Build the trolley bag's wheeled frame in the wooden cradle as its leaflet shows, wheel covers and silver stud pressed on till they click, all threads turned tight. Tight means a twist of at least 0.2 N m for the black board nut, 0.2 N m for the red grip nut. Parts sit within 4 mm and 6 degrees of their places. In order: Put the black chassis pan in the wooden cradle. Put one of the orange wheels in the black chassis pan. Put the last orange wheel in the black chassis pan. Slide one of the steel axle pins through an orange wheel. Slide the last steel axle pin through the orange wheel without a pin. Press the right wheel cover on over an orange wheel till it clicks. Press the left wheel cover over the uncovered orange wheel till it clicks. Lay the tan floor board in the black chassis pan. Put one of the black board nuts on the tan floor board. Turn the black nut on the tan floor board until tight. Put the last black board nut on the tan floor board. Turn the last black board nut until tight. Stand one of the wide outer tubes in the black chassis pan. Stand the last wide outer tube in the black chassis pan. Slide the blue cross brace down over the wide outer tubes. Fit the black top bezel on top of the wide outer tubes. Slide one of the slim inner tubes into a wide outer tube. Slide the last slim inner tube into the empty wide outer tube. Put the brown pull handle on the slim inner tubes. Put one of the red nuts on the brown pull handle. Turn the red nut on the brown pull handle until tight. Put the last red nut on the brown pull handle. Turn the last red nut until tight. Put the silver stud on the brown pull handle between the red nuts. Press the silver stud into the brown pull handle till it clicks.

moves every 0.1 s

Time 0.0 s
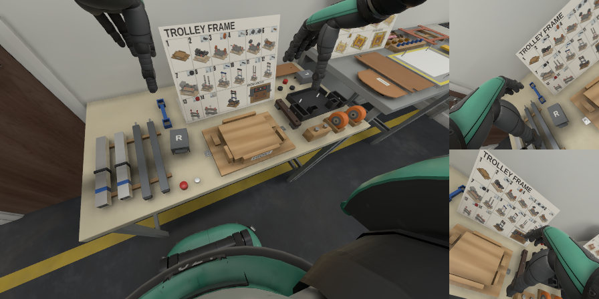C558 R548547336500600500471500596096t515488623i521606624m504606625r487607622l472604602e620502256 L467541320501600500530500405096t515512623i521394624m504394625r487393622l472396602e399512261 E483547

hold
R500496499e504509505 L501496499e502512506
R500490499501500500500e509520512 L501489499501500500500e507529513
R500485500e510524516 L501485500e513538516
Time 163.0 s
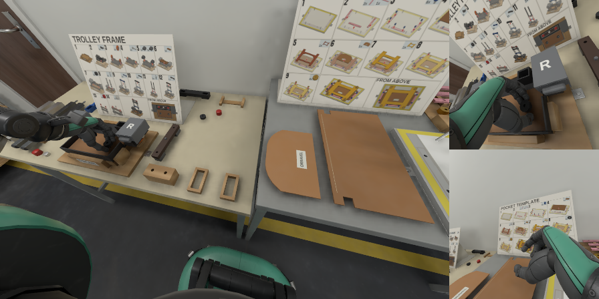C553 R603553298425547546525456586017t515524624i515569626m507543574r490540566l479539560e601585193 L396592328500600499521499402026t516472624i524430625m506432625r490457556l478458551e380564224 E514540

L501499501500440501500i500504500e490486537
L500499501500450501500
L499499500500490501500i500504500m500499500
L499499500500531501500t500490497i499503499m500504498r499500499l500499499
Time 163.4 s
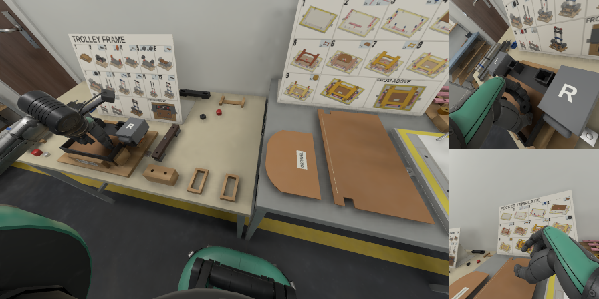C553 R603554298425547546525456586017t515524624i515569626m507543574r490540566l479539560e601585192 L397592329500600500571500430021t515471624i524435625m506435625r491459566l479461560e378560234 E514540

L499499498500555500500t502479494i498507498m500509497r499500497l501500497e508510463
L498499499500560500500t502477492i498509497m500511496l501500497
L498499500501561500500t501481493r500500497l501500497
L498499501501560500500t500487496i499507498m500508497l500500499
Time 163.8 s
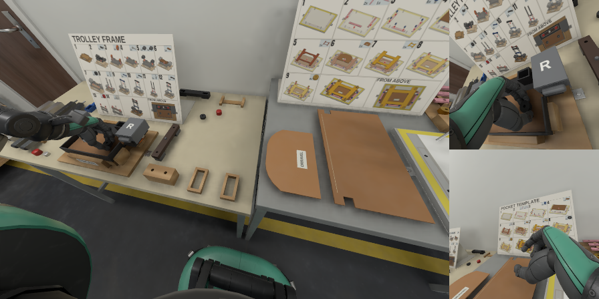C553 R603553298425547546525456586017t515524624i515569626m507543574r490540566l479539560e601585193 L396592328500600499501499400017t517467624i523435625m506436625r490459563l479461557e380563224 E514540

L499499501501560500500t499496499i500502500m500502500r500500501l500500501
L499498501501550499500t499501500i500499500m500499500
L500499500501511499500t499501500i500498500m500498500
L500499500500469500500t499501500i500498500m500498500
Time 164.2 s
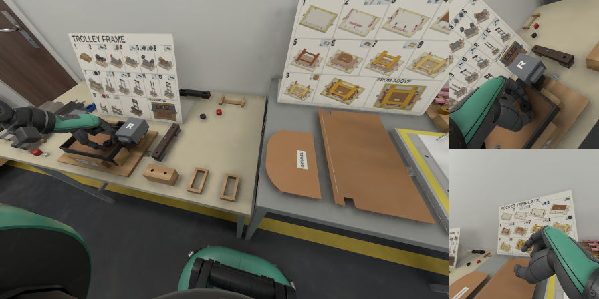C553 R603553298425547546525456586017t515524624i515569626m507543574r490540566l479539560e601585192 L396591328500600500447500415021t517470624i523433625m506434625r490460564l479461557e379561228 E514540

L501499499500445500500t499502500i500498500m500497500
L501499499501440500500t500502500i500498500
L501500500501440500500
L501499501500440500500t499499500i500502500m500503500r500500502l500500502e493492522
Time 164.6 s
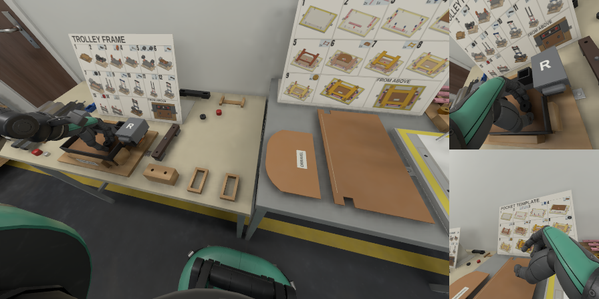C553 R603553298425547546525456586017t515524624i515569626m507543574r490540566l479539560e601585193 L396592328500600500522500402025t516471624i523431625m506431625r490460564l479461558e380562224 E514540

L500499502500440501500i500503500m500504500
L500499501500450501500i500503500m500504500r500500502
L500499501500490501500t499501500i500501500m500500501
L500499500499532501500t501491498i500503500m500503499r500500499l500500499e505509476
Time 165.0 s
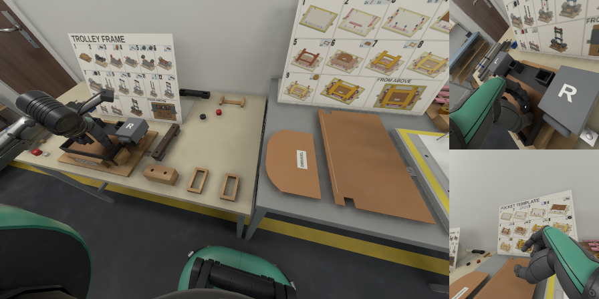C553 R603553298425547546525456586017t515524624i515569626m507543574r490540566l479539560e601585192 L397591328500600501571500430022t515471624i523434625m506435625r490460566l479461559e377559234 E514540

L498500498499555501500t502482495i499507498m500508497r500500497l501500497
L498499499500560500500t502479493i499509497m500510496
L498499500501560500500i499511497m500510496r500500497l501499497
L499499501501561499500t500488496i499508498m500507497l500500499
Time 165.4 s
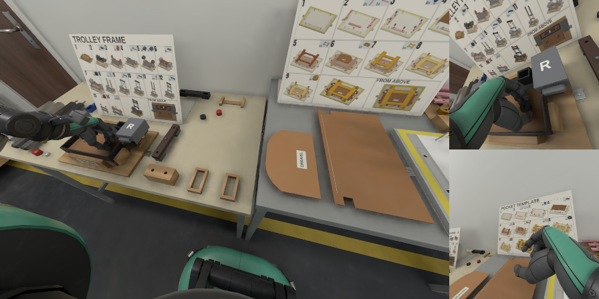C553 R603553298425547546525456586017t515524624i515569626m507543574r490540566l479539560e601585193 L396592328499600499502499400017t516467623i524434625m506436625r490460563l479461556e380562224 E514540

L499499501501561499500t500497499i499502499m500502499r500500501l500500501
L499499501501556499500t500501500i500499500m500499500
L500498500501535499500t500501500i500498500m500498500e494491517
Lt500502500i500498500m500498500
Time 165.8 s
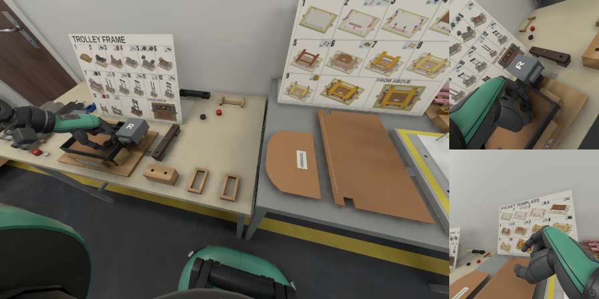C553 R603553298425547546525456586017t515524624i515569626m507543574r490540566l479539560e601585192 L396591329500600500436500423021t517469624i524432625m506435625r490460564l479461557e378559230 E514540

L501499500500502500500t500502500i500497500m500497500
L500499500t500502500m500497500
Li499500500
L500500500500486500500t499503500i500501500r500500501l500500501
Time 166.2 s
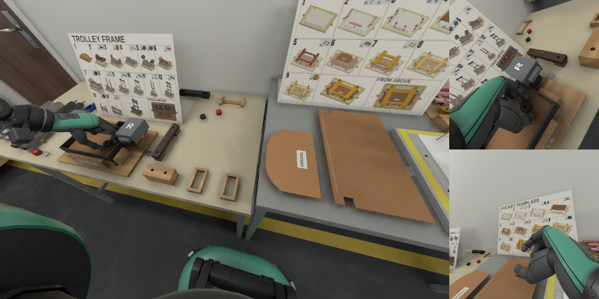C553 R603553298425547546525456586017t515524624i515569626m507543574r490540566l479539560e601585193 L396591329500600500435500424026t517471624i523430625m506431625r490460564l479461557e377558230 E514540

L501501500500464500500t499503500r500500502
L501500499500447500500t499503500l500500502
L501499499500441500500t499503500m500499500
L501499500500440501500i500499500
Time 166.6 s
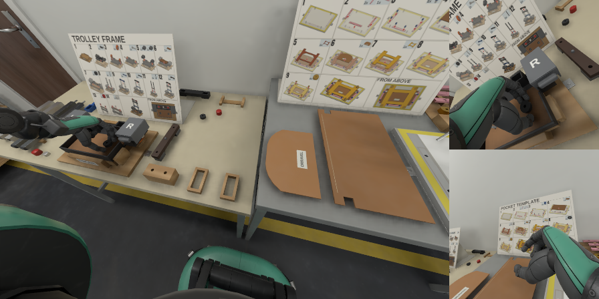C553 R603553298425547546525456586017t515524624i515569626m507543574r490540566l479539560e601585193 L396591328500600499491499400029t516475624i524431625m506431625r490460565l478461559e379561223 E514540

L501500501500440501500
L501499501501440501500t500497500i500504500m500504500e492488530
L501499501500440501500i500504500
L500499500500468501500i500504500m500504500
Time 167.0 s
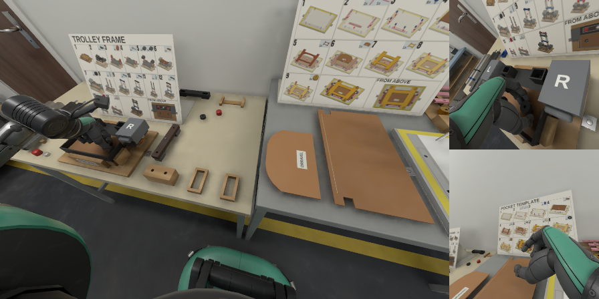C553 R603553298425547546525456586017t515524624i515569626m507543574r490540566l479539560e601585193 L397592329501600500567500426025t515474624i524433625m506433625r490460566l478461559e377558233 E514540

L499500500500513501500t500497500i500503500m500503500
L500501499499547500500e507513464
L499499498500559500500t500501500i500499500m499500500
L499499499500560500500t500494499i499503499m500503499r500500499l501500499
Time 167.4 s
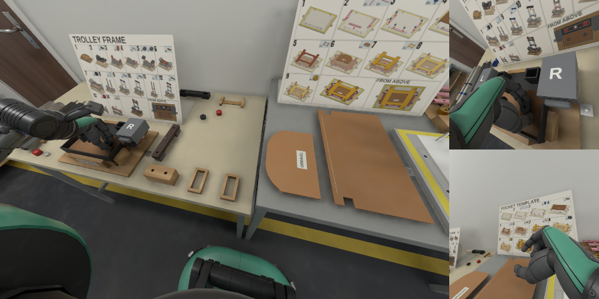C553 R603553298425547546525456586017t515524624i515569626m507543574r490540566l479539560e601585193 L397592329500600499531499405022t516472624i524434625m506435625r490460566l478461559e378560226 E514540

L499500500501560500500t501486496i499508498m500507497r500500498l501500498
L499500501501560500500t501489497i499507498m500505498
L499499500501560499500t500498499i500501499m500500499r500500499l500500499
L500499500500532499500t499505501i500496500m500495501r500500502l500500502
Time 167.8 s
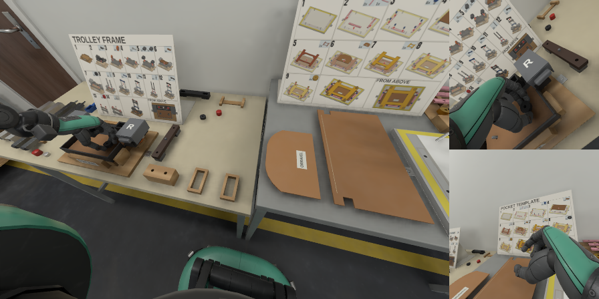C553 R603554298425547546525456586017t515524624i515569626m507543574r490540566l479539560e601585193 L396592329499600500452499412018t516469623i524435625m506436624r490460564l479461558e378559227 E514540

L500499500500488499500t499507501i500496500m500494501l500500502
L501499499500454500500t498507501i500496501m500494501
L501499499501443500500t499504500
L501500500501442500500t500501500i500499500e499496498
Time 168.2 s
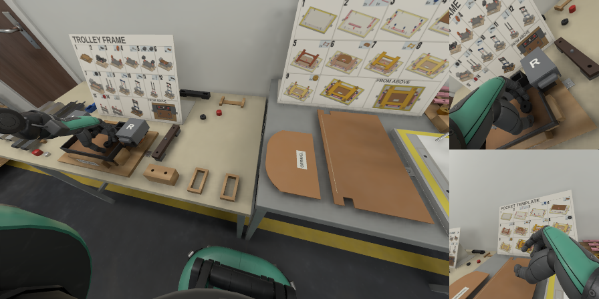C553 R603554298425547546525456586017t515524624i515569626m507543574r490540566l479539560e601585193 L396592329499600500490500401032t515477624i524430626m506430625r490460566l479461559e379560223 E514540

L501500501500441500500
L501500501500440501500t500495500i500506500m500505500
L501500501500440501500i500504500
L500499501t500496500i500505500m500505500
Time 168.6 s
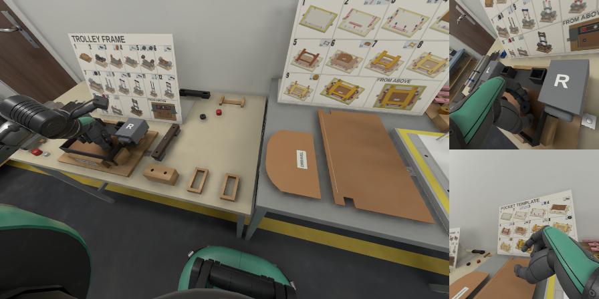C553 R603553298425547546525456586017t515524624i515569626m507543574r490540566l479539560e601585193 L397591329501600500565500424024t515473624i524434625m506433625r490460566l479461560e376556232 E514540

L499500500500508501500m500501500e501500494
L499500499499544501500t501489497i499506498m500505498r500500498l500500498
L498500498500558500500t502481494i498509497m500508496r500500497
L498500499500560500500t500486496i499507498m500506498r500500497l501500497
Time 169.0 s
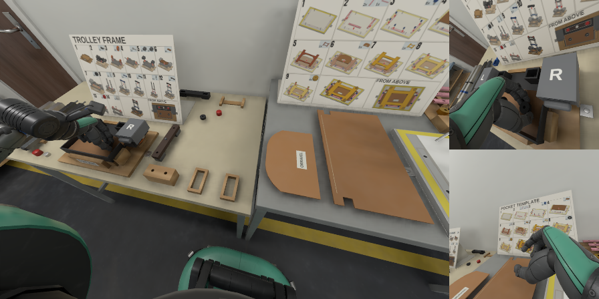C553 R603554299425547546525456586017t515524624i515569626m507543574r490540566l479539560e601585193 L397592329500600499534499406018t516470624i523436625m506436624r490460564l479461558e378559226 E514540

L498499500501559500500t500487496i499508498m500506498r500500497
L498499501501558500500t500493498i500504499m500503499r500500499l500500499
L498499501500559499500t500499500i500501500m500500499r500500501l499500501
L499499501500539499500t500501500i500499500m500499500r500500502
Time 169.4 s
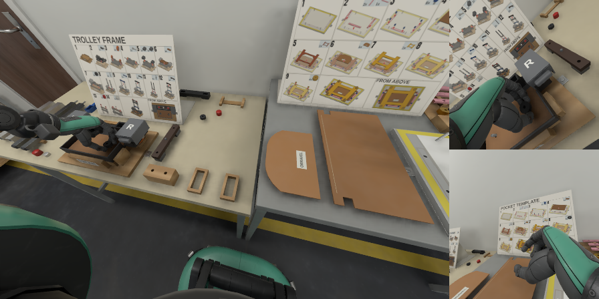C553 R603554298425547546525456586017t515524624i515569626m507543574r490540566l479539560e601585193 L396592329499600499455499411019t517470624i524436625m506436624r490460562l478461556e377558226 E514540

L499499501501497499500t499501500i499498500m500498500
L500500499500460500500t499502499m500497500e503501482
L501499499500445500500t499501500i500498500
L502499500500442501500t500501500i500498500
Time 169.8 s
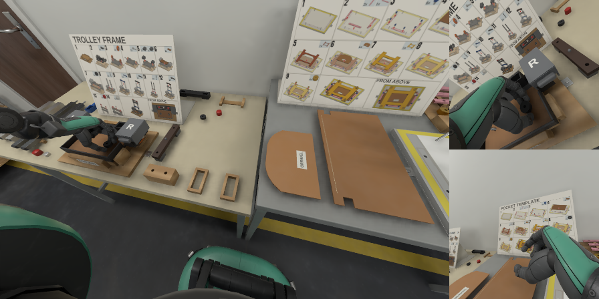C553 R603554298425547546525456586017t515524624i515569626m507543574r490540566l479539560e601585193 L396592329500600499485499401024t517473624i523433625m506433624r490460564l478461557e378558223 E514540

L501500501501441501500
L501500501501440501500t499497501i500499500m500503501r500500502l501500502e493491526
L500500501500440500500
L500499500500457501500t499500500m500499500
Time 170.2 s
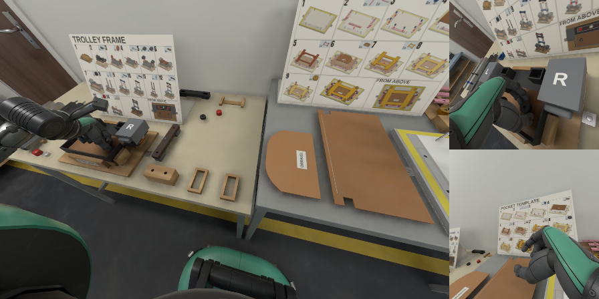C553 R603554298425547546525456586017t515524624i515569626m507543574r490540566l479539560e601585193 L397592329501600500562500422023t515471625i523432625m506434625r490460565l479461559e376555232 E514540

L500500500500499501500t501491497i500505499m500504498r500500499l500500499
L500500499499538500500t501484495i499509498m500507497r500500497l500500497e505509471
L499500498499557500500t502478492i499512497m500511496l501500497
L498499499500560500500t501478492i499510497m500512496r500500497
